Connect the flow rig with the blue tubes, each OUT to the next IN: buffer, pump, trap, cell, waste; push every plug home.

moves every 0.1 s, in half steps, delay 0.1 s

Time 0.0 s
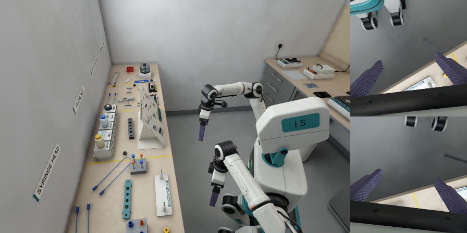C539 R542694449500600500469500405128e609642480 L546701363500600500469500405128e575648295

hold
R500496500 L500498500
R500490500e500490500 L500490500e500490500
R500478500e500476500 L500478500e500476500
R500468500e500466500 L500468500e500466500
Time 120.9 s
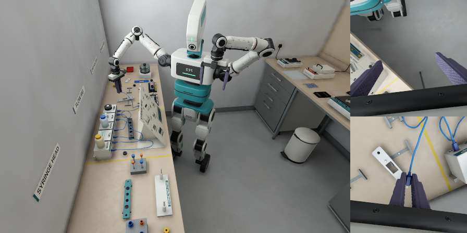C539 R387719589500600501454501411013e425615644 L556650501500600500590500457128e627597521

R543506406497474499500
R535506404497474499500
R527504402498474501500e459536443
R516504399498474501500e464522426
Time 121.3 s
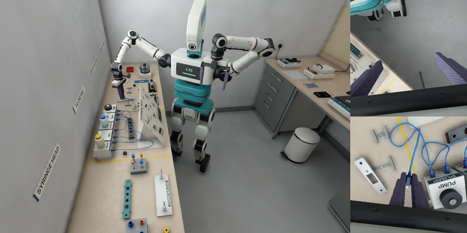C539 R396720571500600501470501405013e417621635 L556650501500600500590500457128e627596521

R509502399497474499500e475504412
R506502398497474499500
R504502395497474499500
R503504393497472499500
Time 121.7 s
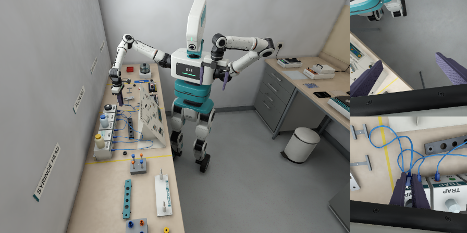C539 R399722547500600501491501400013e411622616 L556650501500600500590500457128e627597521

R503504393496472500500
R504514395497476502500
R504530402498480501500
R504554425498488501500
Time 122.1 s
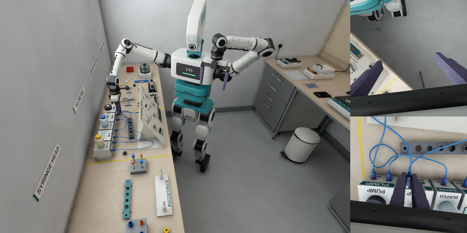C539 R400725524500600501510501401013e412623592 L556650501500600500590500457128e627597521

R502570452
R497562476496498500500
R497544490
R499522498498500501500
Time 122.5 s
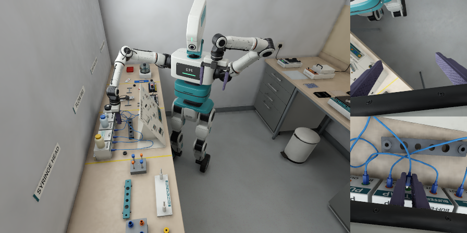C539 R400738515501600500514500401013e414631578 L556650501500600500590500457128e627597521

R500506500
hold
hold
R495500499
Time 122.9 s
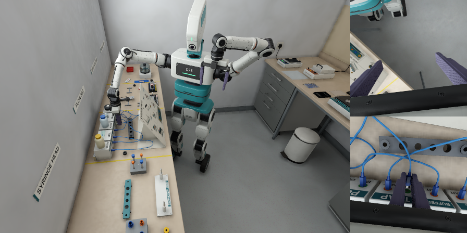C539 R400740515500600500514500401013e413633578 L556650501500600500590500457128e627597521

R489500497
R488502496
R489502497
R490500499
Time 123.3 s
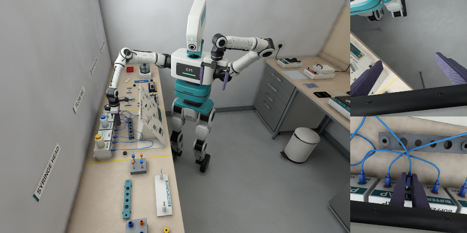C539 R398740515500600500514500401013e413634577 L556650501500600500590500457128e627597521

R488500500
R486500499499500503500
R485500498
R485500498
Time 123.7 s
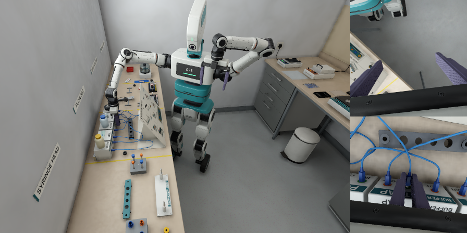C539 R398740514501600500515500401013e413634577 L557650501500600500590500457128e627597521

hold
hold
R480502498500500507500
R472502496498500508500
R467502496498500508500
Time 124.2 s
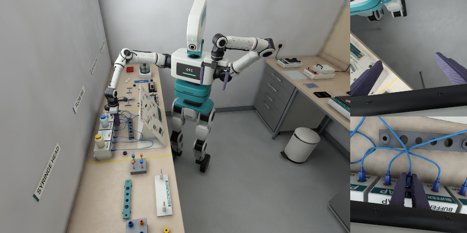C539 R397740514500600500515500401013e413634576 L557650501500600500590500457128e627597521

R465502496496502509500
R465502496497502511500
R466502495
R465502496
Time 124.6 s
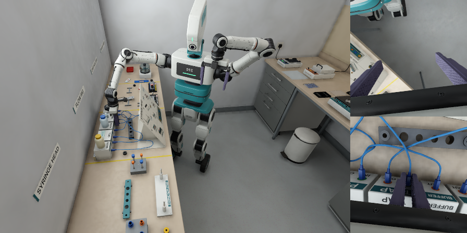C539 R396740514498600500515500401013e413634576 L557650501500600500590500457128e627597521

hold
R464502494
hold
R464502494496500509500
R465502496
R475500497497500507500
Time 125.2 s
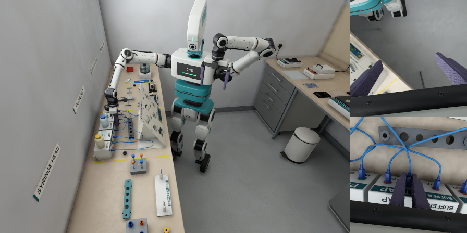C539 R396740514498600500515501401013e413635576 L557650501500600500590500457128e627597521

R485500498499500503500
R495498499500502500500
R503498501499500498500
R504498502499500498500
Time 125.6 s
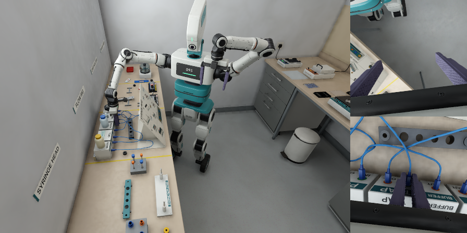C539 R396740514499600500514501401013e413634576 L556650501500600500590500457128e627597521

hold
hold
R504498502501500497513
hold
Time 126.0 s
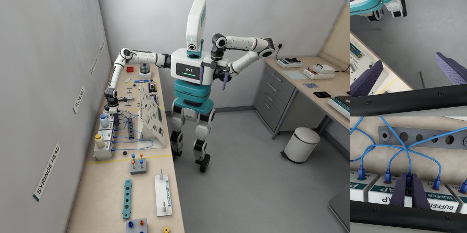C539 R396740514499600500515500401013e413634577 L556650501500600500590500457128e627597521

hold
hold
R502500499
hold
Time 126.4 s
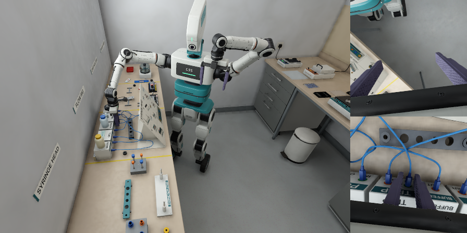C539 R397740514500600500515500401026e413634577 L556650501500600500590500457128e627597521

R500486500
R503458501
R505430501500500500504
R507410503
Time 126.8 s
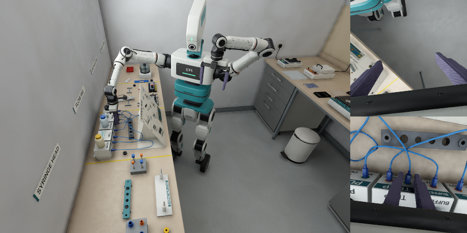C539 R397734514500600500515500401026e413632578 L556650501500600500590500457128e627597521

R508402514500500500522
R515404528
R520410544500500500516
R522416555
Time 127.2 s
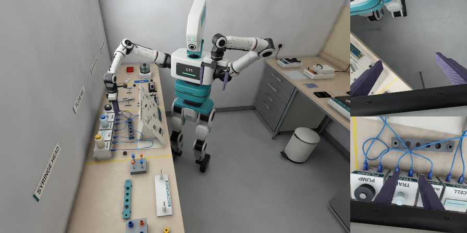C539 R400713519500600499515499401059e414622587 L556650501500600500590500457128e627597521

R523422561502502499506e509462569
R523426561e511468568
R522436555e508480560
R516452542e505490544
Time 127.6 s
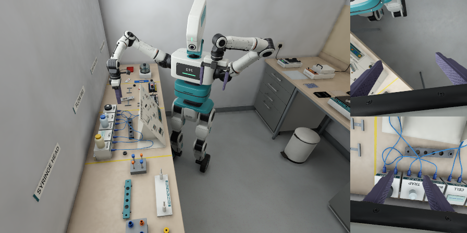C539 R405695532500600499514499401070e416614603 L556650501500600500590500457128e627597521

R509470527
hold
hold
hold
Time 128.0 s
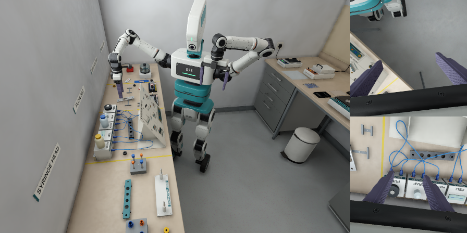C539 R406690536500600499514499401070e416613611 L556650501500600500590500457128e627597521

hold
hold
hold
hold
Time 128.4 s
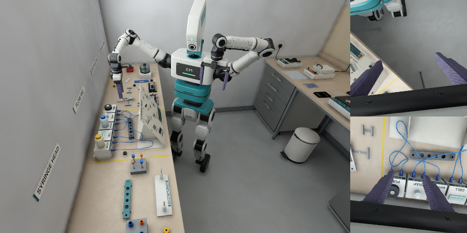C539 R406690536500600500514500401070e416612610 L556650501500600500590500457128e627597521

hold
hold
hold
hold
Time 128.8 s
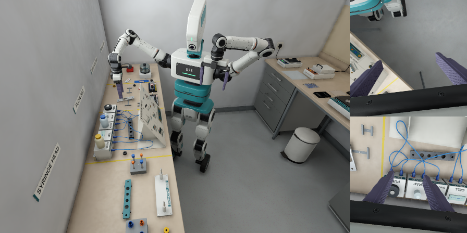C539 R406690536500600500514500401070e416612610 L556650501500600500590500457128e627597521

done
